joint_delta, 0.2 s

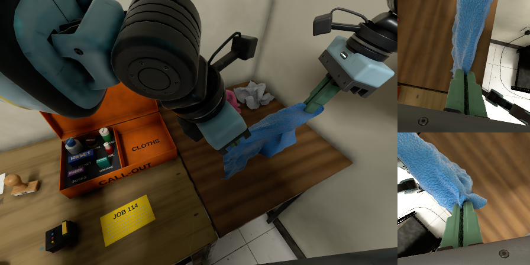R joints 126 63 -79 111 108 -93 -28, 462 -274 1058, 5 26 -96, 98 -18 0, 2. L joints 132 16 -86 115 91 -66 33, 393 -87 1055, 17 -46 -87, -94 -34 -1, 2. Torso joints 403. Base. Head -6 49. Camera 193 -8 1306, 66 -7 -75, -10 -100 0

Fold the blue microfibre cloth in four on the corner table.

R500500500500499500500501 L500500500500501499499501 B500500500
